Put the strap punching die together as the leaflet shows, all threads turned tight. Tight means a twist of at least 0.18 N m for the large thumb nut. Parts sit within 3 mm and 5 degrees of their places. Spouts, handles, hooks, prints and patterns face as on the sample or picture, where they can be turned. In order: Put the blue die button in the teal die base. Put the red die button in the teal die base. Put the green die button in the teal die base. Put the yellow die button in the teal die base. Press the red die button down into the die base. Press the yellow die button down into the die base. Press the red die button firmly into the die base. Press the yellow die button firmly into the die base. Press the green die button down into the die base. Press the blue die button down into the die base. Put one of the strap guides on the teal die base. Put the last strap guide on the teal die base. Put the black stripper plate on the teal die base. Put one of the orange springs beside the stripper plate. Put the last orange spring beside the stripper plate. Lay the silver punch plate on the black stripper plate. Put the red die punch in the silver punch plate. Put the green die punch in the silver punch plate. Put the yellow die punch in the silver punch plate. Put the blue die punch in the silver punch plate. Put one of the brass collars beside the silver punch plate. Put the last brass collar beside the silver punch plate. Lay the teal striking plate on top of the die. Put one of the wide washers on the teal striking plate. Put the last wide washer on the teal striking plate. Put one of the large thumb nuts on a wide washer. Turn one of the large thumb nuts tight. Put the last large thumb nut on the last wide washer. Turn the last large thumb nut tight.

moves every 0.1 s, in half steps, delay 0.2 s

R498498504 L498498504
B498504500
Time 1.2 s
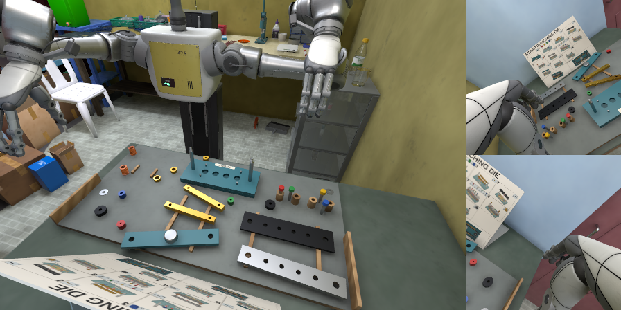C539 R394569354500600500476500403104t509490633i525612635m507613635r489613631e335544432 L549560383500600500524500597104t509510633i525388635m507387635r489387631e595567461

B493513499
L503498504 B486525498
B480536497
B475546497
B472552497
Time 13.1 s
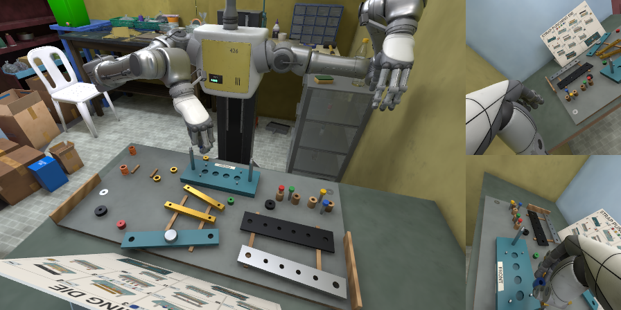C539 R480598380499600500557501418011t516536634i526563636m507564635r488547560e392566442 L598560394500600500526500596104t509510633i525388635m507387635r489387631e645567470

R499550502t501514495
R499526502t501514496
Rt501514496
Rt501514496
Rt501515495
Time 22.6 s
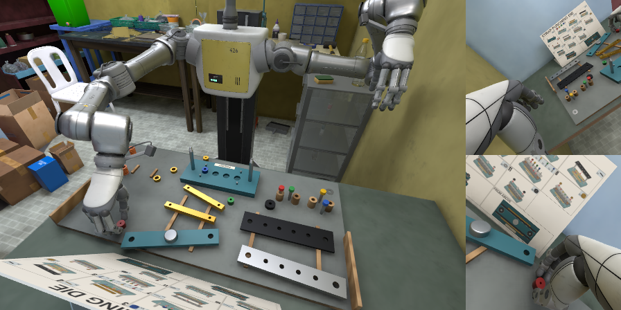C539 R431620332500600500482500402018t516533634i525567635m507566635r489543571e401569438 L598560394500600500526500596104t509510633i525388635m507387635r489387631e646567471

Ri500495500m500501500
Rt500503500i500499500m500497499
Rt501510498i499498499m500494498r500500498
Rt501510498m500495498r500500497
R499496502t501510497i499497498r500500497
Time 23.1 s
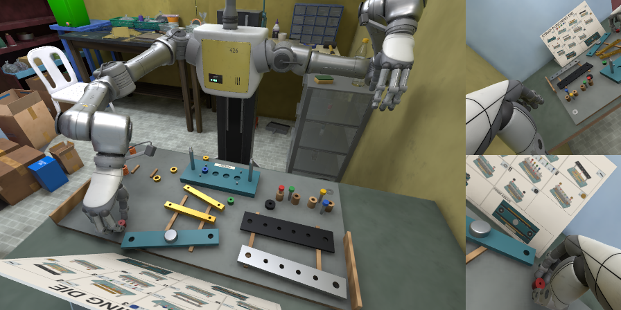C539 R431620332500600500482500402015t516532634i526563636m507564635r489543571e401569438 L598560394500600500526500596104t509510633i525388635m507387635r489387631e646567471

R499494502t501510497m500495498r500500497
R503482504t501509497i500496498r500500497
R506466507500502500500t500509498r500500497
R517460515500508500500t500509498r500500497e506490496
R539470525500514500500e508492497
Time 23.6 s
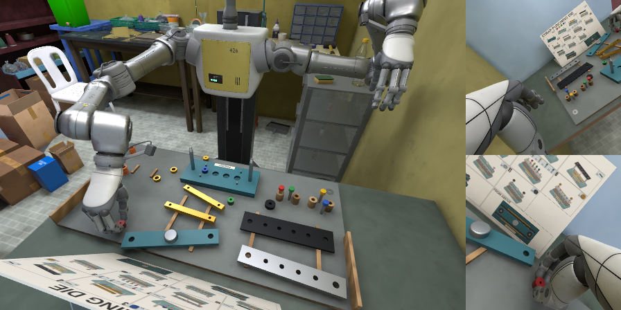C539 R432619332500600500482500402013t516535634i525564635m507563635r489543567e401568437 L598560394500600500526500596104t509510633i525388635m507387635r489387631e646567471

R561484535500520500500t501510497r500501497
R579492543499526502500t501512496i499495499m499494497
R589494550500530500500t501513496i499494499m499493497r500501498
R593494552500532500500t501513496r500501498
R593496552502532501500t501512496i498493498
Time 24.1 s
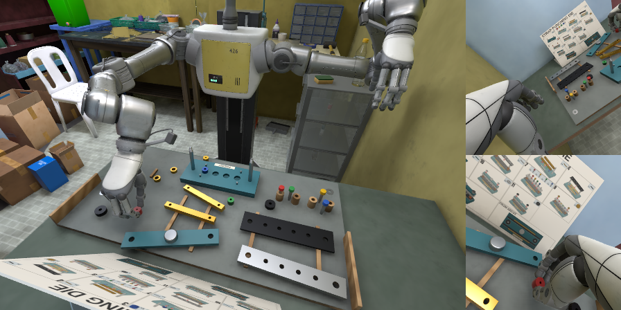C539 R444613339500600499468499405012t516535634i526564635m507563635r489544562e403565436 L598560394500600500526500596104t509510633i525388635m507387635r489387631e645567470

R593496552502530501500t501512496r500502499
R593496552502530501500t501512496
R593494552502532501500t501512496
R595496553503532499500t501512496
R593496552501530498500t501512496
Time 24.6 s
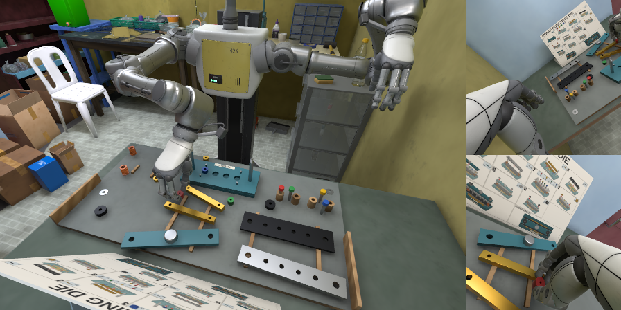C539 R469612352500600499442499418012t516536634i525564635m506562635r489546560e417561432 L598560394500600500526500596104t509510633i525388635m507387635r489387631e645567470

R593496552500530500500t500512496
R593496552502530501500t500512496e609436498 Le500498500
R585496549502530501500t500512496e608430504
R569490541500526500500t500512496e593454508
R551502533501518498500t500512496e569484508
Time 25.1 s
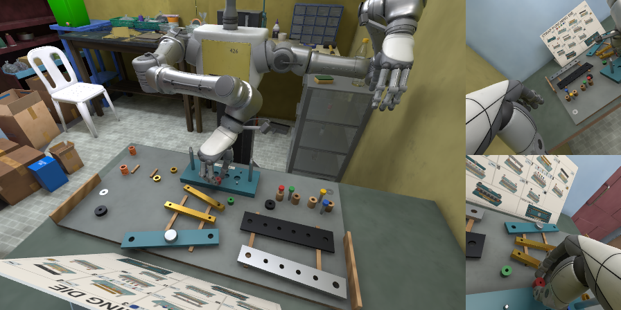C539 R494612366500600500422500438012t516535633i525564635m506562635r489547560e441555429 L598560394500600500526500596104t509510633i525388635m507387635r489387631e646567470

R527514517500510500500t500512496e546502506
R512516508t500512496e525516503
R503508504t500512497e513510501
R498500504501500498500t500512497
Rt500512497
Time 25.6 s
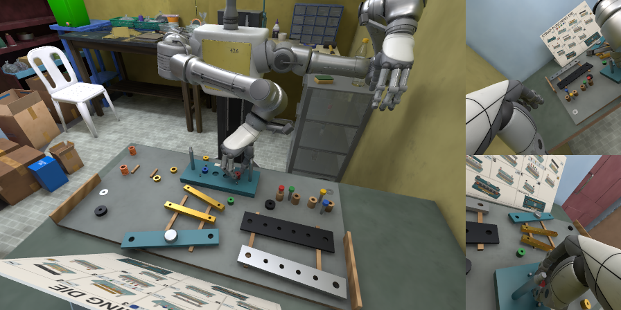C539 R506614372499600499413499450012t516535633i525564635m506562635r489547560e455550431 L598560394500600500526500596104t509510633i525388635m507387635r489387631e645567470

Rt500512496
R498500504t500512496
R496502505t500512496
R496502505t500512496
R496502505t500512496
